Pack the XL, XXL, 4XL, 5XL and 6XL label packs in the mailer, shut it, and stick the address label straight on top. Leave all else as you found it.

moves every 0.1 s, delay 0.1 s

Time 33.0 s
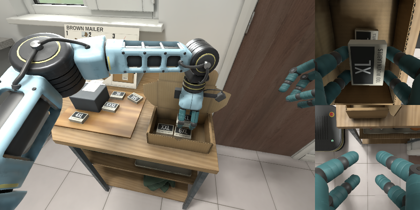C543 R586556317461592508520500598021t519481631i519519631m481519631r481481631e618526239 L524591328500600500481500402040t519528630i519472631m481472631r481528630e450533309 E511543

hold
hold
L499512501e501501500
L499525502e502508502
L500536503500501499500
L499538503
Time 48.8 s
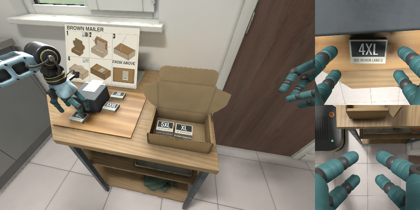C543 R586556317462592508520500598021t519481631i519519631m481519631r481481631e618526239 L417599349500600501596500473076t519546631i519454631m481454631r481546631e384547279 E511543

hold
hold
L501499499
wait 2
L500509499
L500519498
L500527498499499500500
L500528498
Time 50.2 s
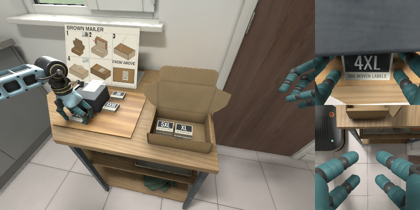C543 R586556317462592508520500598021t519481631i519519631m481519631r481481631e618526239 L417610348500600499597500474076t519546631i519454631m481454631r481546631e384549280 E511543

Lt500493500i500506500m500507500r500494500
Lt500487500i500512500m500513500r500488500
Lt500487500i500512500m500513500r500488500
Lt500497500i500504500m500504500r500496500
Lt500495499i500510499m500510499r500491499
Lt500491499i500517498m500517498r500485498
Lt500489499i500518498m500518498r500483498
hold
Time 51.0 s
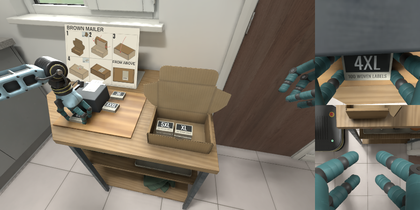C543 R586556317462592508520500598021t519481631i519519631m481519631r481481631e618526239 L417610348500600500597500474058t519537631i519462631m481463631r481538631e384549279 E511543

Li500516498m500516498
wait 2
L500486499
L503473498500502500500
L518463493500509500500e503488502
L535463488500516500500e507486508
L552470484500524501500e511484513
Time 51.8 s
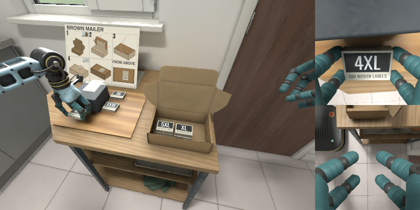C543 R586556317462592508520500598021t519481631i519519631m481519631r481481631e618526239 L422600347500600500594500466058t519537631i519462631m481463631r481537631e385546280 E511543

L560477481500528501500e514485517
L565482480500530500500e518483520
L566484479499531499500e521482522
L566485479499531499500e525481524
L567485479499531499500e529481525
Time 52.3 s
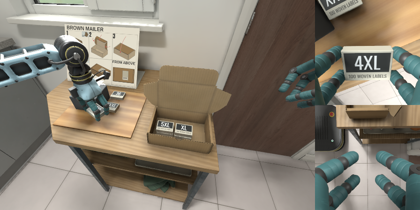C543 R586556317462592508520500598021t519481631i519519631m481519631r481481631e618526239 L446592340499600500575501434058t519537631i519462631m481463631r481537631e390540286 E511543

R500500499 L567485479500531499500e533482526
L567485480500531499500e537482526
L567487480500530499500e542483526
L567490482499530499500e547485526
L569496486499528499500e551488525
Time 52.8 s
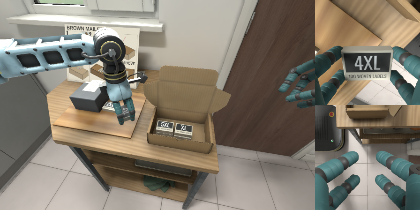C543 R586556317462592508520500598021t519481631i519519631m481519631r481481631e618526239 L477586331499600500534501406058t519537631i519462631m481463631r481537631e408531299 E511543

L570502490499526499500
L570508493500524499500
L570511495500522499500
L569512496500522498500
L567512497500521498500
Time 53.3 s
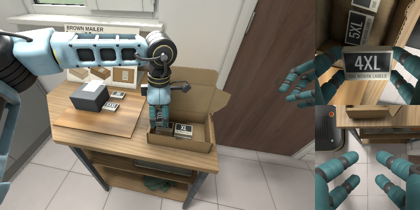C543 R586557317462592508520500598021t519481631i519519631m481519631r481481631e618526239 L503588328498600500503500400058t519537631i519462631m481463631r481537631e428529306 E511543

L558511497501518498500
L546509497501514499500
L528505498501509499500
L513502499
hold
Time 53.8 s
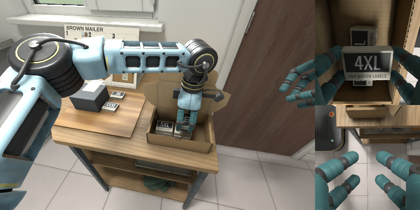C543 R586557317461592508520500598021t519481631i519519631m481519631r481481631e618526239 L524592328498600500481499402058t519537631i519462631m481463631r481537631e449533309 E511543

hold
hold
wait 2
L498500499
hold
hold
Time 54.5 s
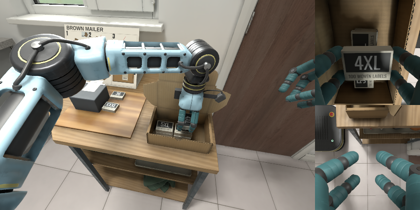C543 R586557317461592508520500598021t519481631i519519631m481519631r481481631e618526239 L524592328499600500480500402058t519537631i519462631m481463631r481537631e450533309 E511543

hold
L499508500e501501500
L499516501500500499500
L499524502
L499526503
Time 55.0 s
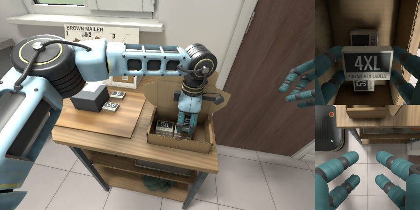C543 R586556317461592508520500598021t519481631i519519631m481519631r481481631e618526239 L524595328500600500480500402058t519537631i519462631m481463631r481537631e450534309 E511543

L499522502
L499516501
L499508499
L499504499
hold
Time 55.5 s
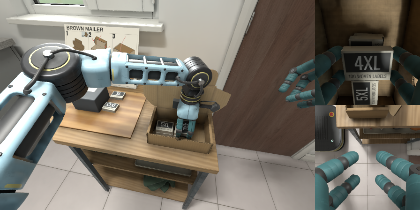C543 R586556317461592508520500598021t519481631i519519631m481519631r481481631e618526239 L524603329500600500480500402058t519537631i519462631m481463631r481537631e450538310 E511543

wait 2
Lt500492500i500512499m500512499r500488499
Lt500497500i500504500m500504500r500496500
Lt500501500i500499500m500499500r500501500
Lt500503500i500497500m500497500r500503500
Lt500505500i500496500m500496500r500505500
Lt500506500i500495500m500495500r500506500
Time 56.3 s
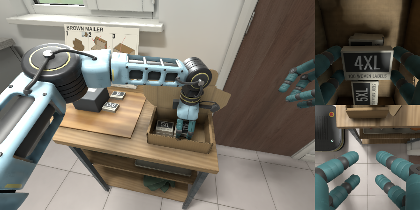C543 R586557317461592508520500598021t519481631i519519631m481519631r481481631e618526239 L524603329500600500480500402063t519539631i519460631m481461631r481540631e450538310 E511543

Lt500504500i500497500r500503500
hold
R498499500 L499498499m500499500
R495500502 L498488498
R491500506 L496476497
R486501510 L488463497500500498500
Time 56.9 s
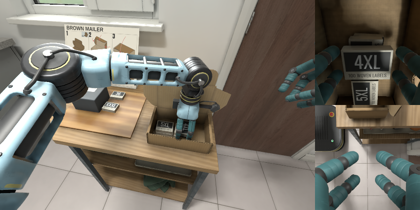C543 R586557317461592508520500598021t519481631i519519631m481519631r481481631e618526240 L524602329500600500480500402071t519544631i519457631m481456631r481544631e450537310 E511543

R482502515 L477456498499500497500
R478503519 L462457501499500496500
R475503521 L451461503499500495500t500494500i500506500m500506500r500495500e448487492
R473503522 L445466505498500494500t500488500i500512500m500512500r500489500e442491489
R473503523 L443468506498500493500t500488500i500512500r500488500
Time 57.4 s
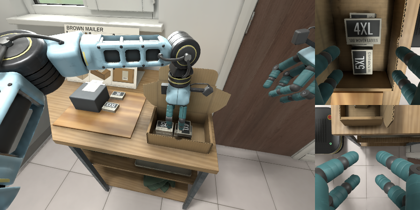C543 R578558325461592507520500598021t519481631i519519631m481519631r481481631e613524248 L512584329506600500480501402065t519541631i519459631m481459631r481541631e432530307 E511543

R473503523 L444468510497500492500t500488500i500512500m500512500r500488500
R473504523e480494525 L447467515497500490500t500488500i500512500m500512500r500488500
R473506522 L453466525496500486500t500489500i500512500m500512500r500488500
R474509520 L460467534496500483500t500497499i500505499m500504499r500495499
R478514516 L472474544496500483500t500494498i500510497m500510497r500490497
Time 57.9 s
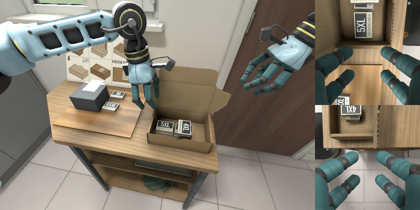C543 R568559334462592507520500598021t519481631i519519631m481519631r481481631e607522257 L492572334519598497480500402031t519523631i519476631m481475631r481525631e414531302 E511543

R483517511 L484483548497500484500t500498499i500503499m500503499r500497499
R489517506 L498496542498500489500t500494499i500508498m500508498r500492498
R493513502 L508506531t500493498i500511497m500511497r500489497e517504510
R496508499500500500500 L509508516t500501501i500500501m500500501r500500501
L506505506t500498500i500504499m500504499r500496499
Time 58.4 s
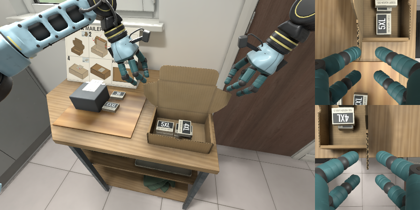C543 R560566339462592508520500598021t519481631i519519631m481519631r481481631e603523261 L487566353539592491480499402011t519515629i519488628m481487628r481513628e415535304 E511543

Lt500504502i500493503m500494503r500506503
Lm500495502r500505502
L500500500
hold
Li500499500
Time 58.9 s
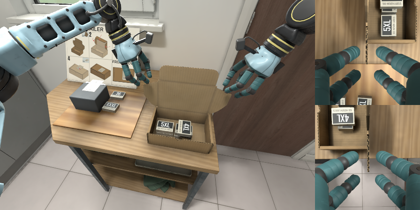C543 R560567339462592507520500598021t519481631i519519631m481519631r481481631e603523262 L488567354539592492480500402021t519519631i519482631m481482631r481518631e415535304 E511543

hold
R500499499
L500499498
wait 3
R500499500 L501499500
R501499502 L501499502 B498500500
R501500504 L502500505 B495500500
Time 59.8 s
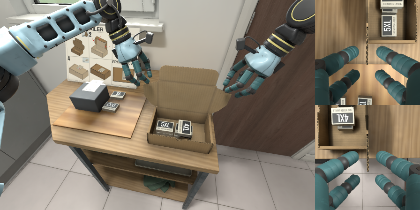C543 R560567339462592507520500598021t519481631i519519631m481519631r481481631e603523262 L488567354539592492480500402021t519519631i519481631m481481631r481519631e415535304 E511543

R502500506 L502500507 B492500501
R502499509 L503499509 B490500501
R503499512 L503499512 B488500501
R504499515 L504500515 B486500500
R505500516 L505500516 B485501501
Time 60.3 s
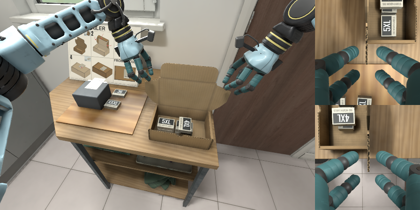C543 R562567344462592507520501598021t519481631i519519631m481519631r481481631e600525266 L489567359539592492480499402021t519519631i519481631m481481631r481519631e420535306 E511543

R505499517 L505499517 B484501501
R504500517 L505499518 B484500501
R504500518 L505499518501501500500 B484500501
R505500517 L506500517 B485500501
R505500516 L505500516 B486500501
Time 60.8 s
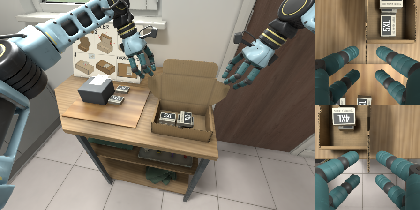C543 R564567351461592507520501598021t519481631i519519631m481519631r481481631e595527272 L491567366539592492480500402021t519519631i519481631m481481631r481519631e428535309 E511543

R504499514 L503500514 B487500501
R503500512 L503499512 B489500500
R502499509 L503499509 B491500500
R501500506 L502500507 B494500500
R501500504 B496500501
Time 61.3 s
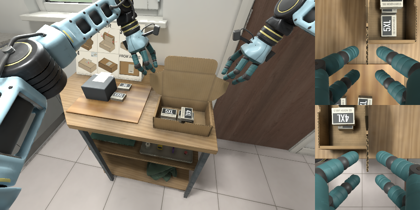C543 R565567357461592507520501598021t519481631i519519631m481519631r481481631e588530278 L493567372539592492479500402021t519519631i519481631m481481631r481519631e438536310 E511543

L500500501
hold
hold
R496508498 L504508497
R493517498 L507517495
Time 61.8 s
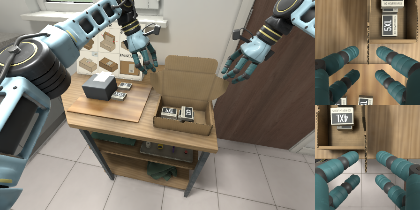C543 R565567358462592507520500598021t519481631i519519631m481519631r481481631e586531278 L493567373538592492479500402021t519519631i519481631m481481631r481519631e440536310 E511543

R491524498 L511525495
R491525498501501500500t500505500i500495500m500495500r500505500 L511525495t500495500i500505500m500505500r500495500
R493518498 L508518496
R496511498t500505500i500494500m500494500r500506500 L505510496t500495500i500505500m500505500r500495500
Rt500505500i500494500m500494500r500506500 Lt500495500i500505500m500505500r500495500
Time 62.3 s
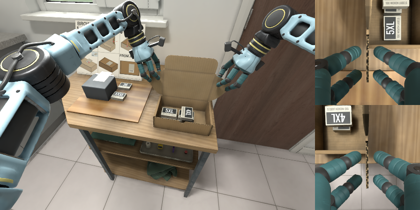C543 R562576358462592508520500598012t519486631i519514631m481514631r481486631e590533277 L497576372538592492479500402012t519514631i519486631m481486631r481515631e438540311 E511543

Rt500505500i500494500m500494500r500506500 L500501498t500495500i500505500m500505500r500495500
Rt500505500i500494500m500494500r500506500 Lt500495500i500505500m500505500r500495500
Rt500505500i500494500m500494500r500506500 Lt500495500i500505500m500505500r500495500
R499499498t500505500i500495500m500495500r500505500 Lt500495500i500505500m500505500r500495500
Rt500504497i500493496m500493496r500508496 Lt500499499i500502499m500501499r500499499
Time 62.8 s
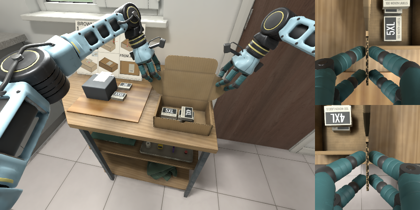C543 R562577358462592508520500598000t519492632i519508632m481508632r481492632e590533277 L497577372538592492479500402001t519508631i519491632m481491631r481509631e437540311 E511543

Rt500508495i500485492m500485492r500514492 Lt500495497i500509496m500508496r500492496
R499500499500501500500t500512493i500480488m500480488r500519488 L500499498500499500500t500491495i500516492m500515492r500485492
R499499497500505500500t500511494m500481489r500519489 L500499497500495500500t500488494i500519490m500519490r500481490
R499499495500510500500i500482490m500482490r500518490 L499499495500489500500r500482491
R498499492500518500500t500511495 L499499492500482500500r500483491
R497499490500524500500i500483491e517486482 L499499490500476500500
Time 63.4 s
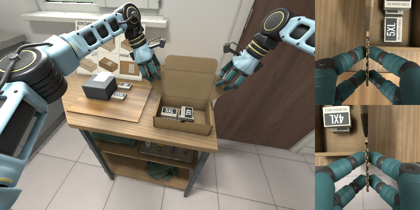C543 R562577358462592510525500597000t519493630i519506631m481507631r481493631e592532276 L497577371539592494484500401000t519507630i519493631m481493630r481507630e435540310 E511543

R496499489500530501500e517483480 L500499488500471500500
R494499489500533501500e513481480 L501499487500467500500
R493499489500534501500e510483482 L502499488500465500500
R492499490500535500500e507486485 L503500488500465500500
R491499491500535500500 L505499488500465499500
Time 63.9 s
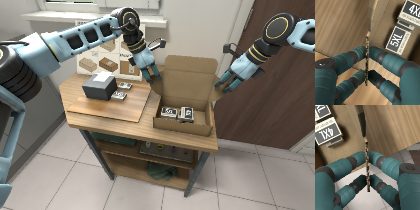C543 R560577355470592525563500578000t518493630i519506631m481507631r481494630e599525267 L498577368537592511526501404000t518507630i519493631m481493631r481506630e424537307 E511543

R490499492500536500500 L506499489500465499500
R489499493500535501500e493486496 L507499490500464499500
R488499494500535501500e490488499 L508499490499465500500
R489499496500534501500e489493503 L509499491500466500500
R489499497500533500500e486492506 L509499492500467500500e517483498
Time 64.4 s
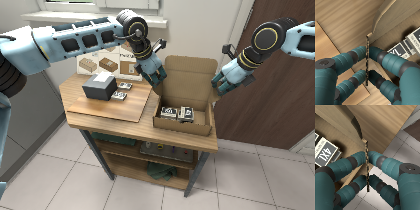C543 R556577352488592537595500532000t519493630i519506631m481507631r481494630e597518263 L500577364526592529574500433000t518507630i519493631m481493631r481506630e423530305 E511543

R489499497501532500500 L509500493501468499500
R488500497503530500500 L509500493502469499500
R489501494506527500500 L508501491505473498500
R490503492509523499500 L506503489509477497500
R492505488515517498500e492487492 L503505485514483496500
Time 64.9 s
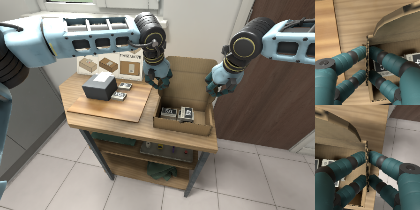C543 R552577351504591541600500491000t519493630i519507631m481507631r481494630e592514264 L503577361513591539595500469000t519507630i519493631m481493631r481506630e428525304 E511543

R489510483517510497500e506500495 L500507483518489495500
R481515481515501497500e532544512 L499508484517495496500
R491509487514500498500e550586522 L499507488514498497500
R501506494513501499500e545597522 L500506491511500497500
R510505498512504499500e529585514 L502506492510500498500t500492496i500521489
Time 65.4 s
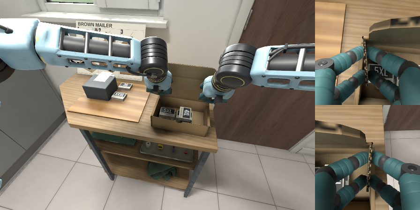C543 R547580345513580559598500478000t519496629i519510631m481507631r481493631e599522266 L503580357510579560599499485000t519504629i519490631m481493630r481507630e426522302 E511543

R507506496511503498500e516566507 L500506492510501498500
R502508492513501497500e510561503 L498508490513500498500i500521489
R499513488518500496500e507571499 L497513488518500497500e499502501
R499517486523501495500t500511494i500483491e504578493 L497517485523500496500e506504505
R499520485526501495500e500576487 L497520485525500495500
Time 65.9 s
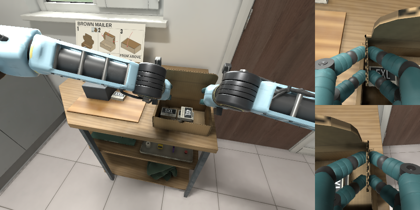C543 R549583342517564575597502476000t519494630i519507631m481507631r481493631e608560268 L502583352513564576599498485000t519506630i519492631m481493630r481506630e424521301 E511543

R499520487525501495500e499566482 L498520487524500495500
R499518489522501495500e498553481 L498518489522500496500
R500514492517501496500e497539484 L499514492517500497500
R500509495e498523490 L499509495510500498500
hold
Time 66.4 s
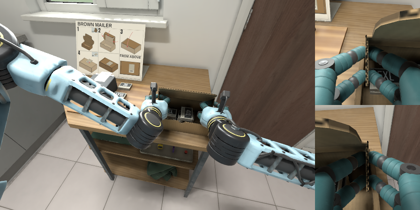C543 R548589339520538590597504476000t519494630i519507631m481507631r481493630e608579262 L502589348517538591599496483000t519506630i519493631m481493630r481506630e429526305 E511543

hold
hold
R500500499
hold
hold
R500500498i500484492
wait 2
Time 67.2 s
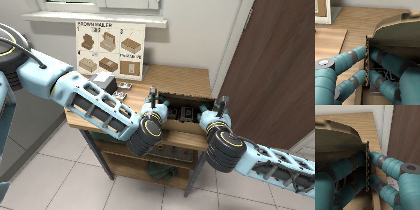C543 R548590338521534591597504476000t519494630i519507631m481507631r481493630e607582261 L502590348517534592598496483000t519506630i519493631m481493631r481506630e431527306 E511543

hold
Lt500491496i500516492m500516492r500486493
Lt500496498i500507497m500507497r500494497
Lt500501500i500499500m500499500r500501500
Lt500503500i500497500m500497500r500503500
Lt500504500i500495500m500496500r500505500
Lt500511500i500490499m500490499r500510500
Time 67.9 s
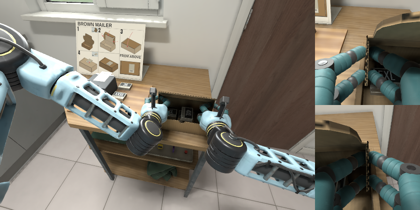C543 R548590338521534591597503476000t519494630i519507631m481507631r481493630e607582261 L502590348517534592599496483001t519508630i519491631m481490631r481508630e431527306 E511543

Li500491500m500490499r500509500
Lt500506501m500492500
L500499498m500498501
L497494491493502502500
L493487480484506506500m500501500
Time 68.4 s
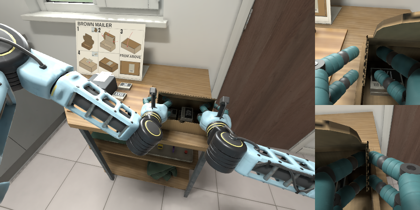C543 R548590338521534591597503476000t519494630i519507631m481507631r481493630e607582261 L502590347517535592598496483021t519519631i519481631m481480631r481518630e430527306 E511543

Ri500485493 L492477466476511514500r500501501
L495470454473515524500
L502466448477522533500
L508466448484527538500
L515467458494532539500
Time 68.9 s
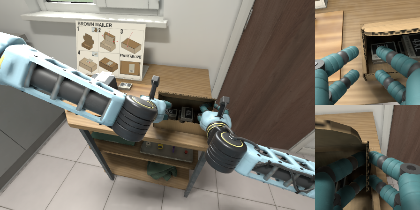C543 R548590338521534591597503476000t519494630i519507631m481507631r481493630e608582261 L499582334518563575594513467021t519519631i519481631m481481631r481519631e421516296 E511543

L520468470502534539500e524472483
L525470484509536539500e528476487
L528471495513538538500e529481489
L529474504516538538500
L528477510519537538500
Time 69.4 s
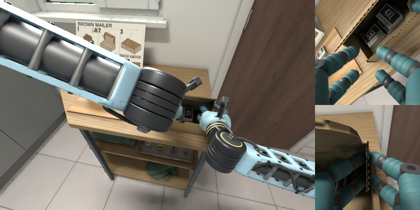C543 R548590338521534591597503476000t519494630i519507631m481507631r481493630e607582261 L508569322513570570546558433021t519519631i519481631m481481631r481519631e429504288 E511543

L524489516518530531500
L519501522514523522500
L513511524509513512500
L507516523t500496500i500503500m500503500r500496500
Rt500512493 L503513516t500494500i500504500m500505500r500494500
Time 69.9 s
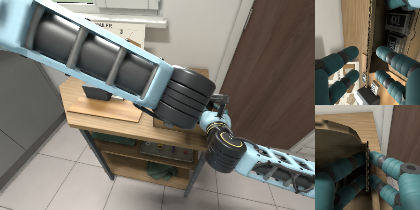C543 R548590338521534591597503476000t519494630i519507631m481507631r481494630e607582261 L518566331516559579488581442021t519519631i519481631m481481631r481519631e440503289 E511543

L501508508i500504500
Lt500494499i500504500m500505500r500494499
Lt500494499i500504500m500505500r500494499
Lt500495500i500504500m500505500r500495500
Lt500501500i500504500m500505500r500495500
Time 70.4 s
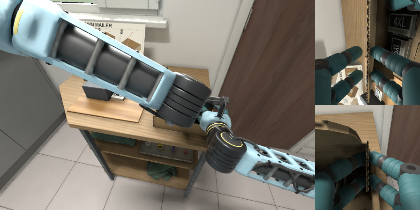C543 R548590338521535591597503476000t519494629i519507631m481507631r481494630e607582261 L519569334517559579487581443008t519510631i519486631m481487631r481511631e440504290 E511543

Li500504500m500505500r500496500
Li500504500m500505500r500499500
Li500504500m500501500r500500499
Li500504500m500499499
Lt500498499i500504499m500505498r500494498
Lt500486493i500520488m500523487r500476487
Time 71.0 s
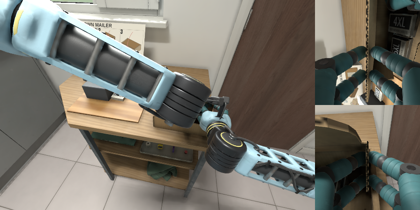C543 R548590338521535591597503476000t519494629i519507631m481507631r481494630e607582261 L519569334517559579487581443002t519511631i519493631m481492631r481509631e440504290 E511543

Lt500476486i500534474m500536474r500463474
Lt500474482i500539466m500540465r500458464
Rt500512494i500486493 Lt500475484i500538467m500539466r500459465
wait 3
Rt500510495i500488495m500484492r500515492
Rt500504498i500495498m500493497r500506497
Rt500499500i500501500m500501500r500499500
Rt500497500i500503500m500503500r500497500
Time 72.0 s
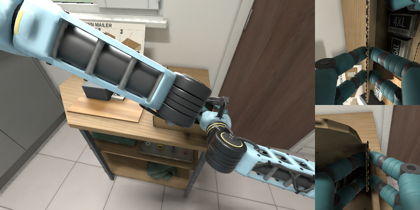C543 R548590338521535591597504476000t519493629i519508631m481507631r481493631e607582261 L519569334516559579487581443000t519507628i519495630m481495630r481507630e440504290 E511543

Rt500496500i500505500m500504500r500495500
Rt500490501i500511500m500510500r500489500
Ri500509500m500511499
R499499499i500506500
Rm500503500 Lt500476485m500540465
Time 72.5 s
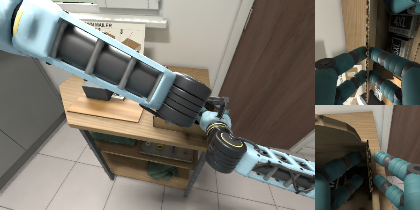C543 R548590338521535591597504476017t519484630i519517631m481517631r481484631e607582261 L519569334517559579487581443000t519507628i519495630m481495630r481507630e440504290 E511543

Rm500499500
hold
R497497489495499502500e500503498
R495494477488497506500
R493493467481495509500
R494492463478493510500
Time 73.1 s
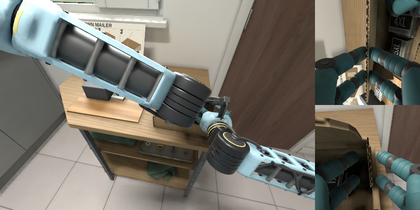C543 R547590335519540590597505477021t519482631i519519631m481519631r481481631e607582260 L519569334517559579487581443000t519507628i519495630m481495630r481507630e440504290 E511543

R497493466477492510500
R504494472476493510500
R518494480476496509500
R533493487476498507500e521482480
R545488498479499505500
